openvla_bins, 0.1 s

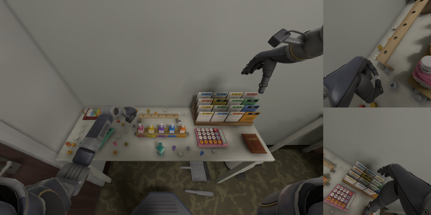R 342 -103 441, 0 67 74, 0 -74 67, 96, tips 15 -12 123, 21 106 124, 4 106 125, -13 107 122, -28 104 102. L -200 83 816, -1 66 75, -42 68 -60, 2, tips 18 -33 106, 19 -57 108, 6 -44 70, -10 -40 62, -21 -40 56. Base. Head 0 48. Camera 694, 0 -67 -74

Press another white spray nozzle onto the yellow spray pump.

128 128 128 128 128 128 255 128 128 128 128 128 128 128 128 128 128 128 128 128 128 128 129 119 117 128 138 138 1 128 128 128 128 129 128 128 128 127 128 128 127 128 128 128 128 128 128 128 128
